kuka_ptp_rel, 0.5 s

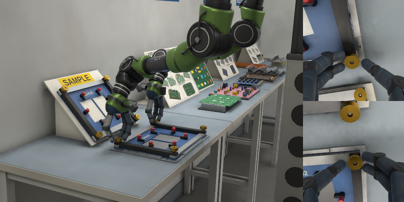R joints -5 3 72 41 -75 84, 461 -116 41, 0 0 -100, 1 -100 0, 27, tips 0 -22 145, 12 22 146, -12 22 147. L joints -19 3 71 -40 -79 -79, 463 162 39, 0 -1 -100, 30 95 -1, 27, tips 0 22 145, 12 -22 146, -12 -21 146. Torso joints 825. Base. Camera -228 1308 468, 43 -88 -22, -89 -45 3

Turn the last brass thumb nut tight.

R: PTP_REL {A1 0.03, A2 -0.78, A3 3.09, A4 -0.42, A5 -2.25, A6 1.00}
R: GRIP(31.8)
R: SET_thumb({thumb_x 0.0, thumb_y -0.4, thumb_z 1.0})
R: SET_index({index_x 0.0, index_y -0.9, index_z 1.0})
R: SET_middle({middle_x 0.0, middle_y -0.6, middle_z 1.0})
L: PTP_REL {A1 -0.08, A2 -0.69, A3 2.91, A4 0.37, A5 -2.38, A6 -0.65}
L: GRIP(32.4)
L: SET_thumb({thumb_x 0.0, thumb_y 0.1, thumb_z 1.1})
L: SET_index({index_x 0.0, index_y 0.7, index_z 1.0})
L: SET_middle({middle_x 0.0, middle_y 1.1, middle_z 1.0})
